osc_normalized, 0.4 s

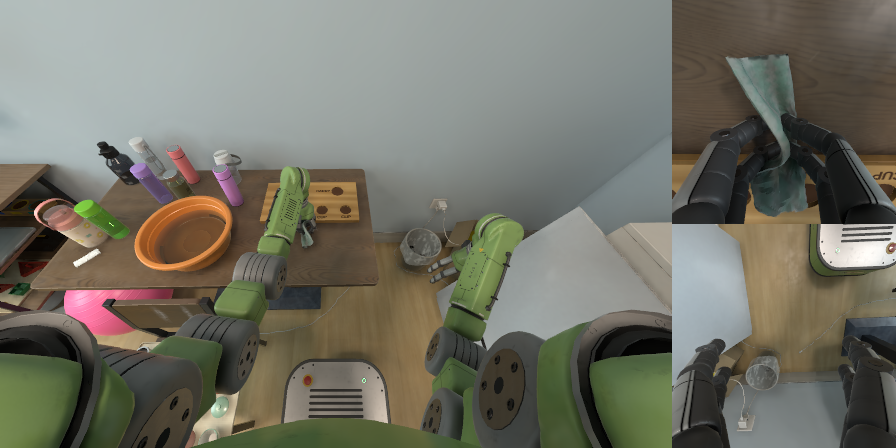R 413 -392 786, 0 0 -100, 1 100 0, 126, tips 18 -74 147, 18 74 147, -18 74 147, -18 -74 147. L 619 123 767, 1 0 -100, 0 100 0, 0, tips 19 2 146, 18 -13 146, -18 -8 147, -18 6 147. Base. Head 0 53. Camera 106 -1 1483, 60 0 -80, 0 -100 0

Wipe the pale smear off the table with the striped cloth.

[0.000, 0.000, 0.000, 0.000, 0.000, 0.000, -1.00, 0.000, 0.000, 0.000, 0.000, 0.000, 0.000, 0.000, 0.000, 0.000, 0.000, 0.000, 0.000, 0.006, -0.101, -0.002, 0.002, -0.004, 0.003, 1.00, 0.000, 0.000, 0.000, 0.000, 0.000, 0.000, 0.000, 0.000, 0.000, 0.000, 0.000, 0.000, 0.000, 0.000, 0.000, 0.000, 0.000]
